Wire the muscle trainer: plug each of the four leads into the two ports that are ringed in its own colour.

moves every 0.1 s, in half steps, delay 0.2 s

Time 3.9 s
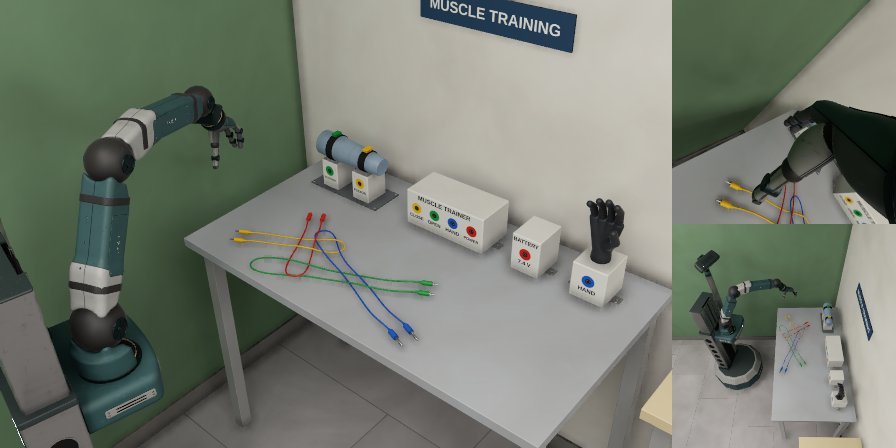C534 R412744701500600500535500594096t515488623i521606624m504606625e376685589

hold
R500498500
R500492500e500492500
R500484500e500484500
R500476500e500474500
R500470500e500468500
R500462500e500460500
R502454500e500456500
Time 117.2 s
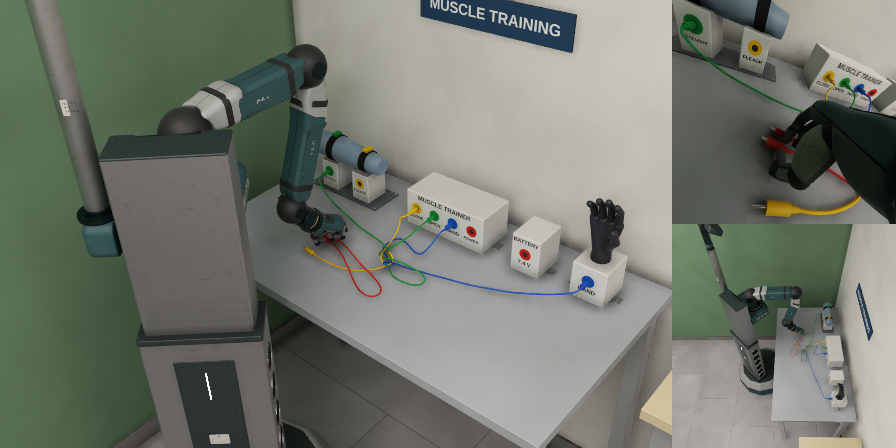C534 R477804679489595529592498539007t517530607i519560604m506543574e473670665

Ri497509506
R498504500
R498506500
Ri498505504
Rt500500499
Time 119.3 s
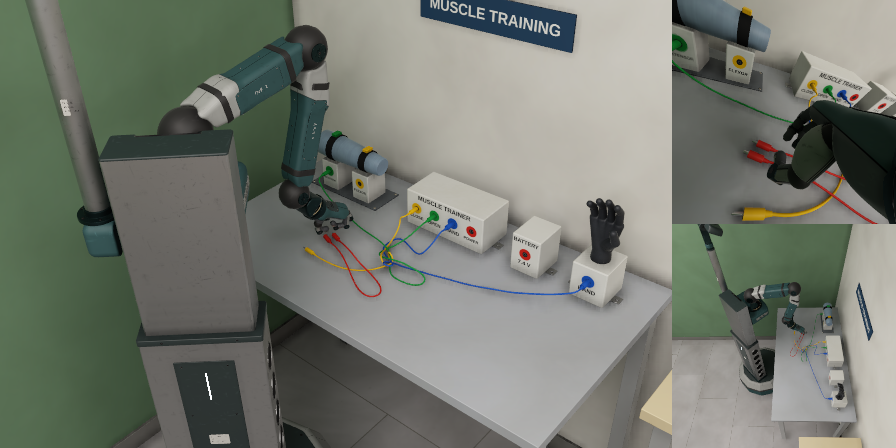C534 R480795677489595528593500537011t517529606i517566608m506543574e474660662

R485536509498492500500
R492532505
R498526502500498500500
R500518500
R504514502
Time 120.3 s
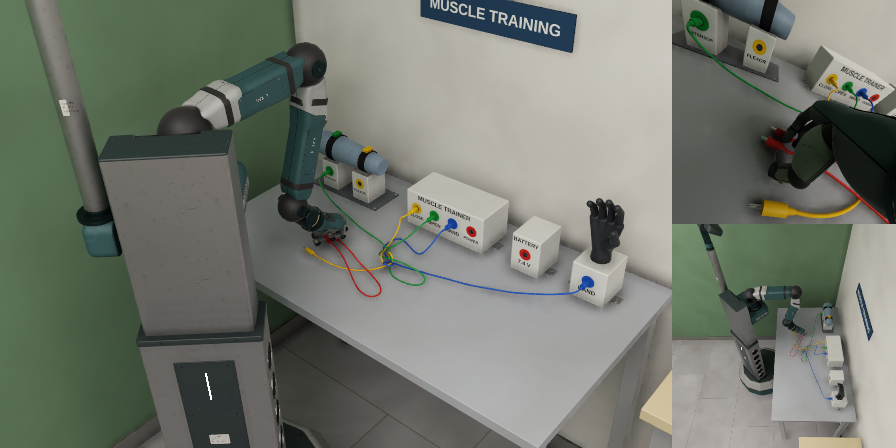C534 R478804679490596526591498542004t517532606i519558604m506543574e473669665

Rt500503500i499500504
R494518501t501504500i500500504
Ri500499503
Rt500501500i499502503
R494518501t500502498i499501502m500500499
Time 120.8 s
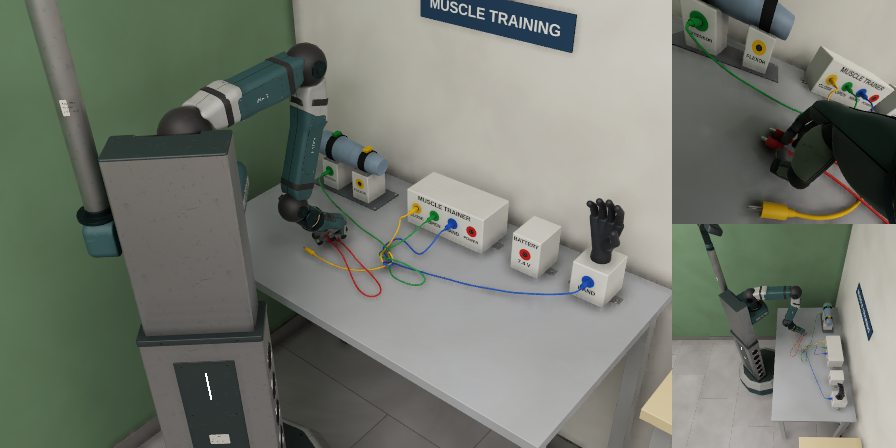C534 R478804679490596526591498542000t518535607i519556605m506543574e473669665

Rt500503497m500500497
R494516501m500500498
R494514501t500499499i499504503
Rt500494502i498508503m500500501
R494512501t500492503i498510504m500500502
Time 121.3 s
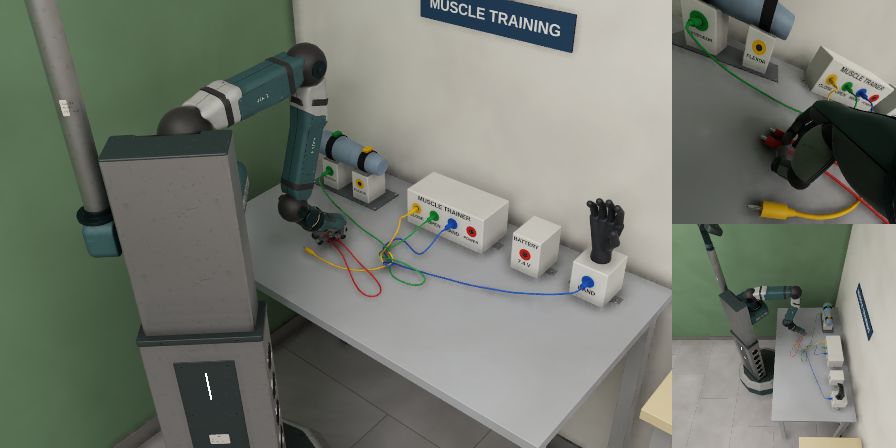C534 R478804679490596526590498543000t518537605i519555604m507543572e473669665

R494510501t500494501i498511504
R496510500i498509504
R498508500i498509505
R498506500t500499500i498508505
R496506500
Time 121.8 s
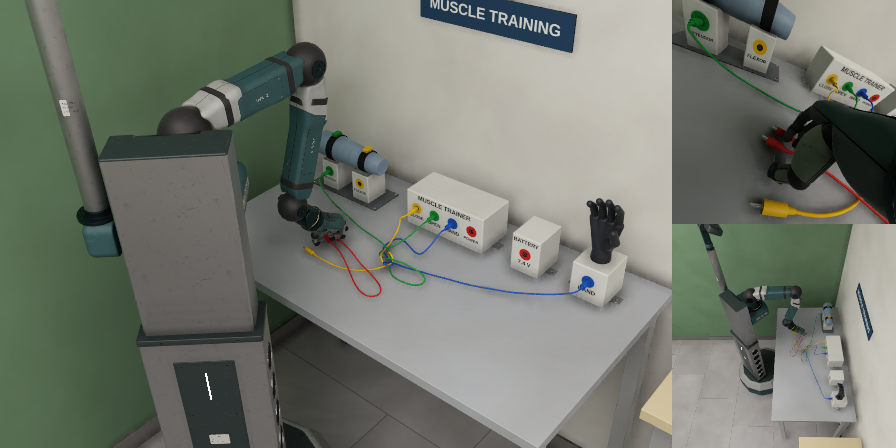C534 R478804679490596526590498543009t517529606i518564606m507543574e473669665

Ri498506504
hold
hold
R496496504498498502500
R495486511496494502500
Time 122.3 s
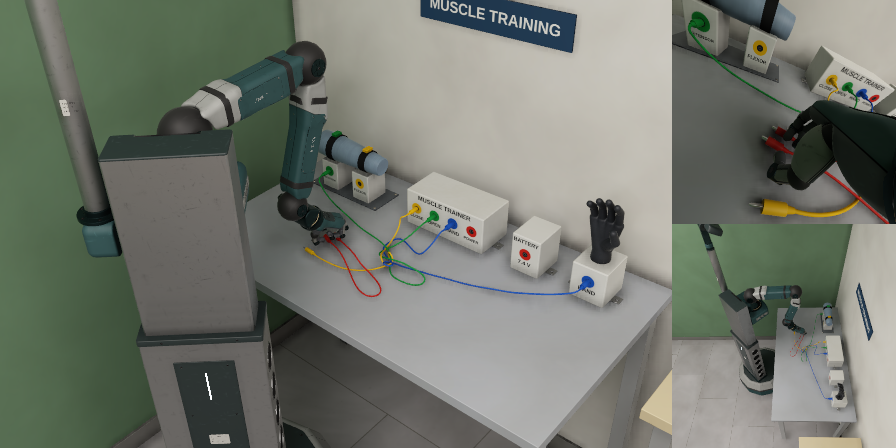C534 R477804679490596525590499543011t517529606i517566607m507543574e473669665

R490488523492486499500i499502502
R485494532490478497500i500497499
R483498536489476495500i501495498
R485502532491478495500i501495497
R490514521494484497500
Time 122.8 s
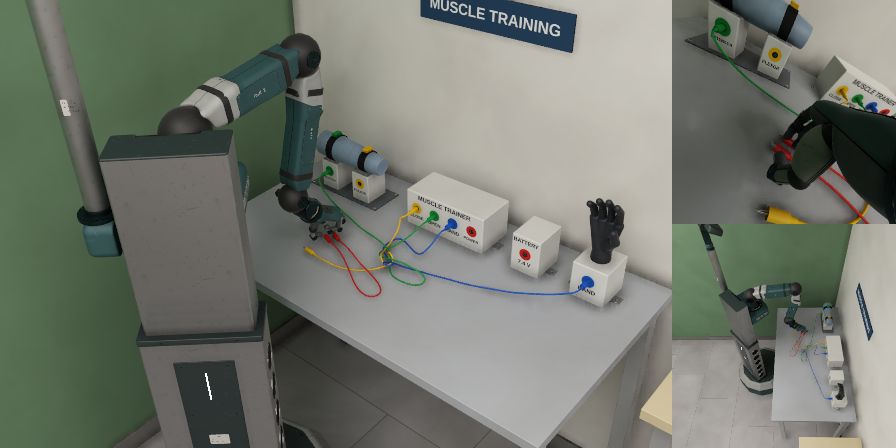C534 R475802685489598517584500555012t517528606i517568610m507543574e468664668

R495524509
R501520494500500500500
R509510487500504500500
R510504481500506500500
R510502479500506500500
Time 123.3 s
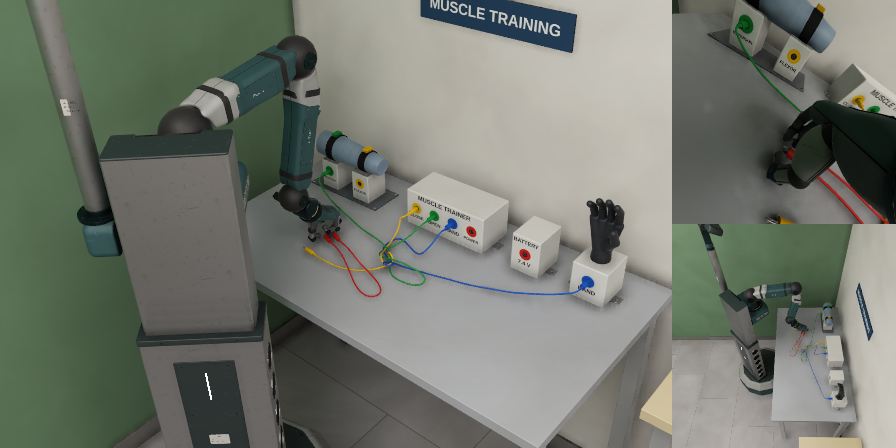C534 R474805686489598514580500559011t517528606i517565608m507543574e468667669

R510500479500506500500
R510500479500506500500
R510500481500506500500
R508500481500506500500
R505500488
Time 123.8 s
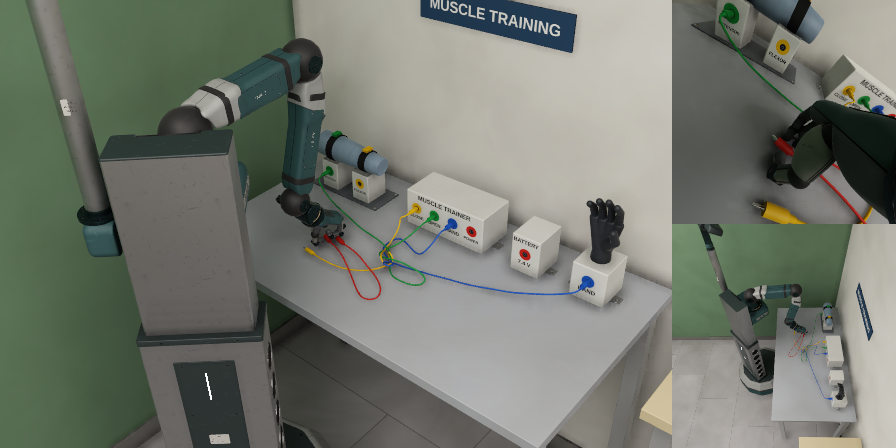C534 R477806681490598514584500555011t517528606i517565608m507543574e471668666

hold
hold
hold
R502502500t500503500i500495500
R502504500
R500504500t500503500i501495500
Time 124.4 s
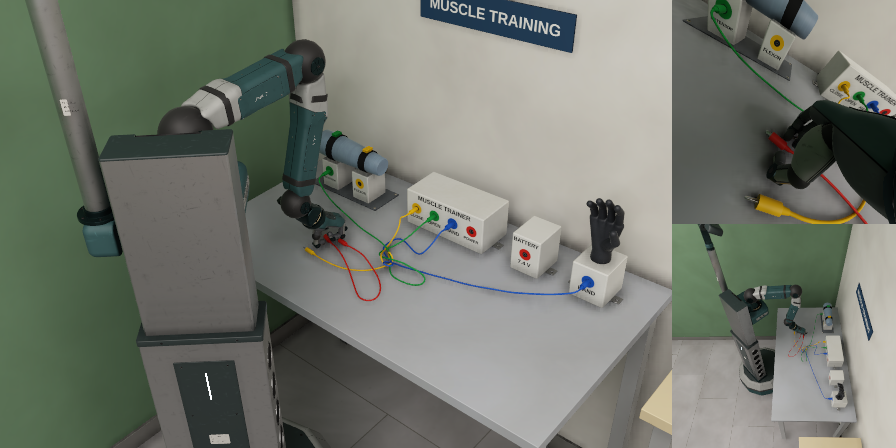C534 R477806679490598514584500554011t517529606i517565608m507543574e472668665

Rt500503500i501495500
Rt500503500i501495500
Rt500503500i500495500
Rt500500499i500498499
Rt501505497i501495496m500500498
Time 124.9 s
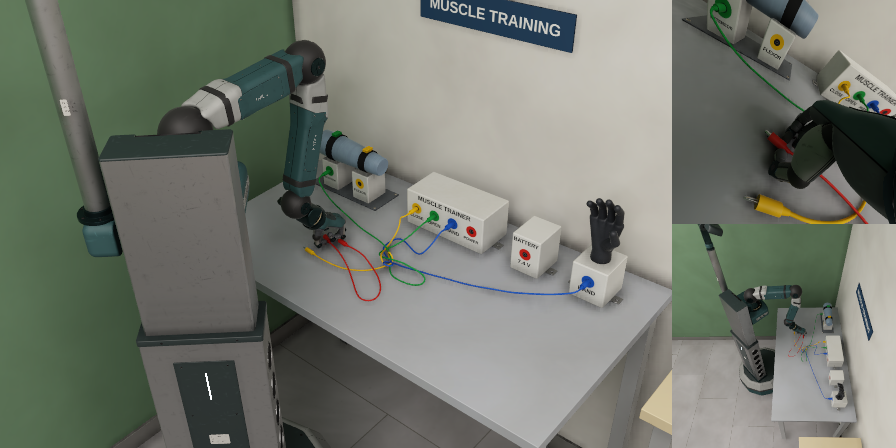C534 R478806679490598514584500554003t517533607i519558608m507543574e472668665

Rt501510495i502491494m500500497
R500498500t501511494i502490494m500500497
R500486500t501509496i502491496m500500497
R500468500t501505498i501494498m500500497
R500448500t501504499i501495499m500500497
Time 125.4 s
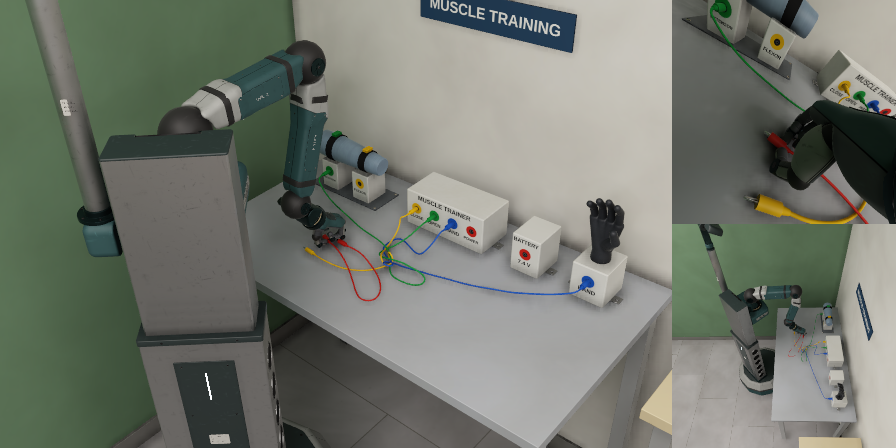C534 R478806679490598514584500554001t518534605i519556607m507544571e472667665

R510440497500506502500i500495498m500500497
R539442484501522510500m500500497
R570454470501536516500m500500497
R589472460502546520500
R596488455502550522500i501494497m500500497
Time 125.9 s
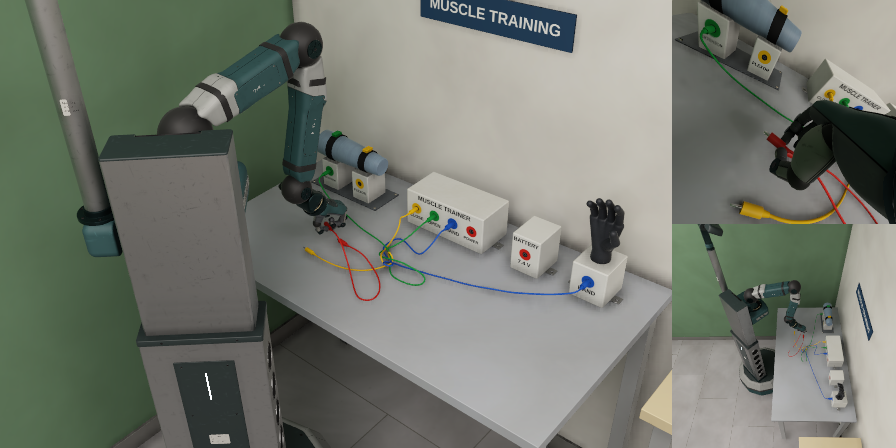C534 R483792677488598516589504545001t518534606i519557608m507544567e474652658

R600496453502552524500t500506497i501493496m500501498
R604498450502552524500t500507496i501491495m500501498
R608496446502552524500t501508495i502490494m500501499
R609496446502552522500t501510495i502489494
R609496444504550522500t501511494i502489493
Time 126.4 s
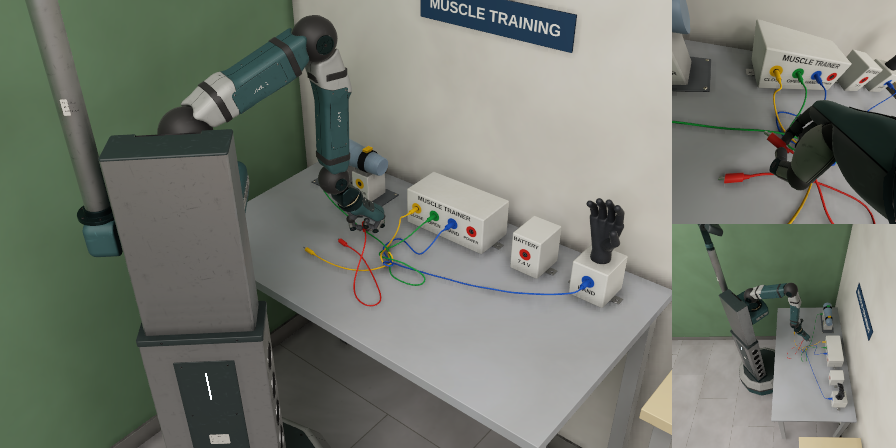C534 R507790666477594527597524501001t517534606i518556608m507545563e483647642

R609496444504550522500
R613496441504552522500
R613498443504550522500
R612500454504546520500
R604504470501538516500
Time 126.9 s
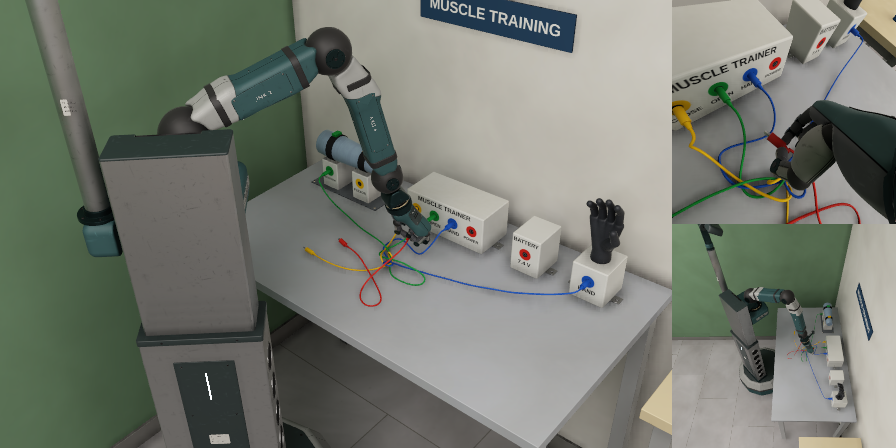C534 R536788653475587542581543459001t517535605i519556608m507545563e490652628

R586512500501526512500
R568516524501514506500
R549516534502506502500
R531512529
R514508517
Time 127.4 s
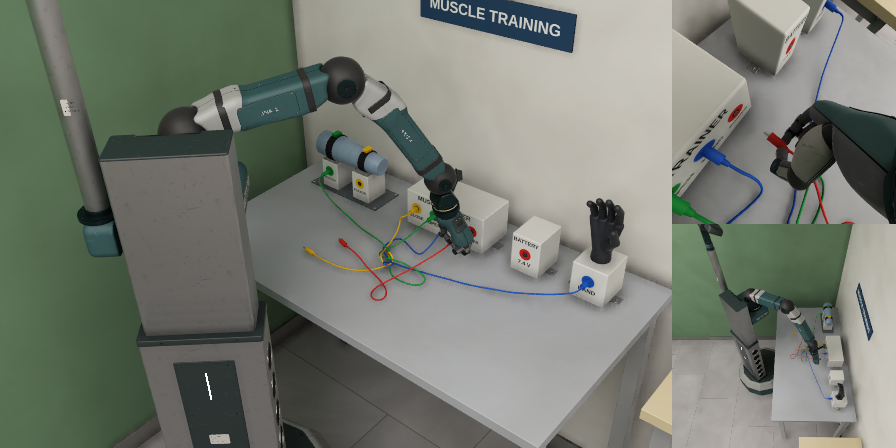C534 R559791652476583550562552442001t517535605i519556608m507545563e495667626

R505502506t501508496i502491494
Rt501504499i501494497
Rt501503499i501495497
R500500502500498500500
R504500504500492498500
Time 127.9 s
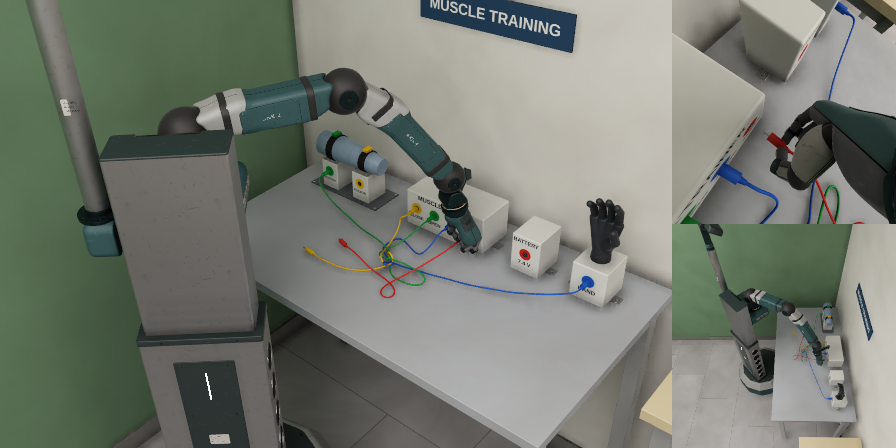C534 R562792655476583550562553442001t518534606i519556608m507545563e495670627

R507500507500488496500
R509500509498486496500
R509500511498486496500
R509500511
R509500511
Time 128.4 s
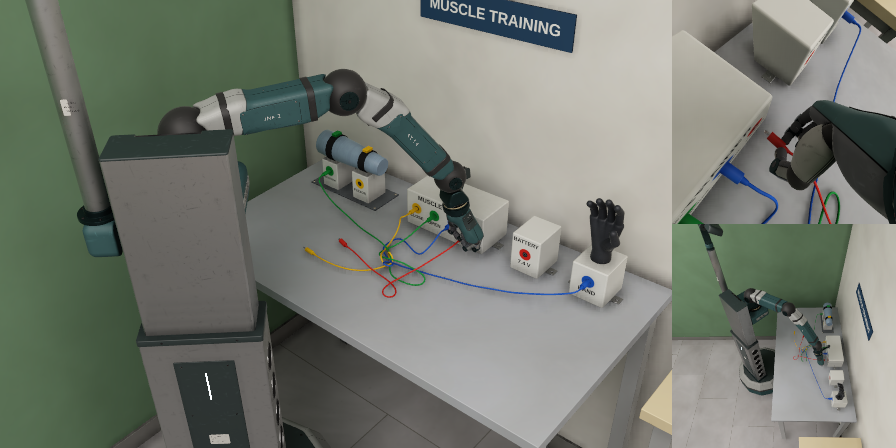C534 R563792656474584547568550447002t518534606i519556608m507545563e495672628

R509500511500500500500
R509500511
hold
Rt500505497i501494497
Rt501507497i501492496
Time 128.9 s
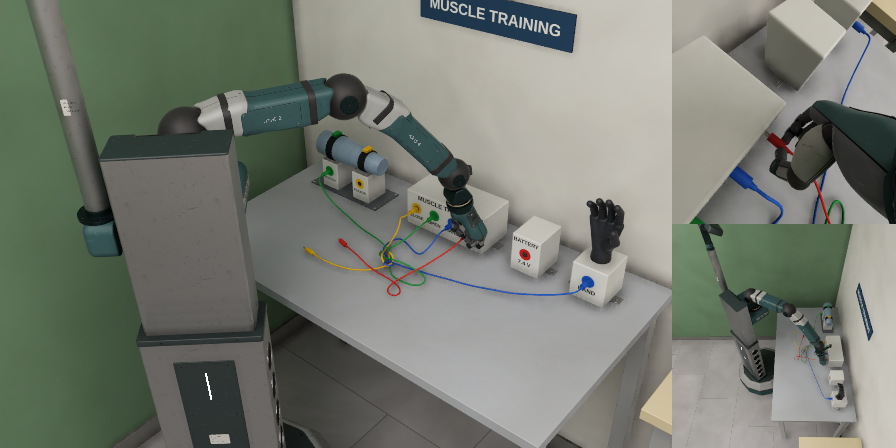C534 R565792659473585546570550449002t517534606i519557608m507545563e495674629

Rt502508496i502491495
Rt502512494i502488493
R504500504t503519489i504482488m500500501
R507500507t503521487i503480485
R509496511t503521487i500478484m499500500
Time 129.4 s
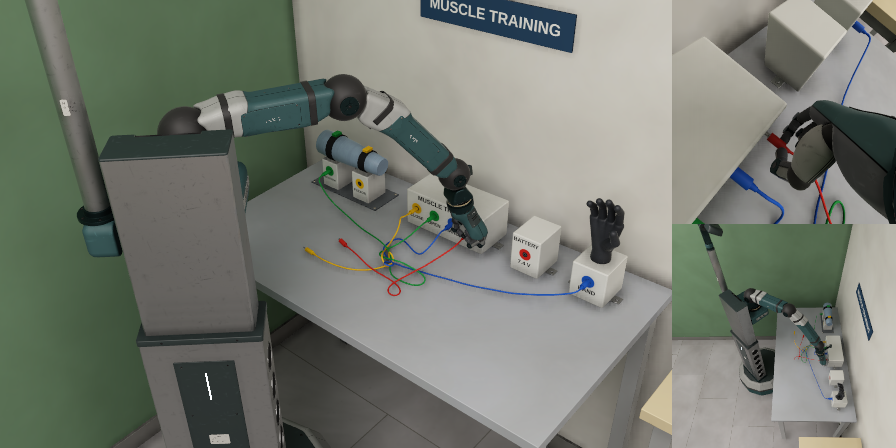C534 R565793659473584546569550449000t517535606i523556608m507545563e495675629

R507496513m500500499
R507496515500498498500
R509498515
R512496517
R512496519
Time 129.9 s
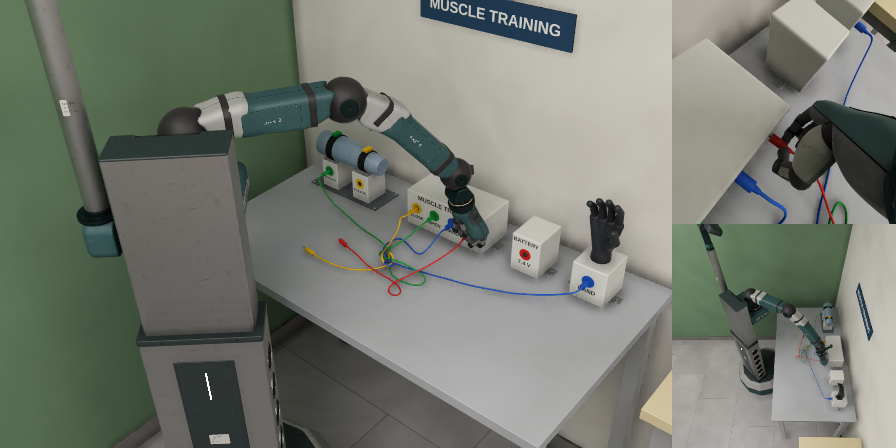C534 R566793660473584546569550449000t515536605i519557608m507545563e495676629

R514494519
R512498517500498500500
hold
hold
R505498510
